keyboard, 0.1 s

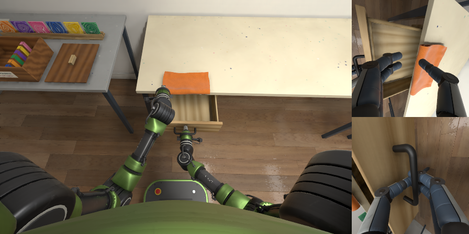R 54 896 355, 2 78 63, -2 63 -78, 0, tips 0 0 140, 12 4 145, -12 4 145. L -60 715 469, -2 87 50, -4 -50 87, 34, tips 0 26 145, 12 -25 146, -12 -25 147. Base. Head 0 63. Camera 1602, 0 89 45, 100 0 0

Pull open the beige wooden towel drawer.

R> s2
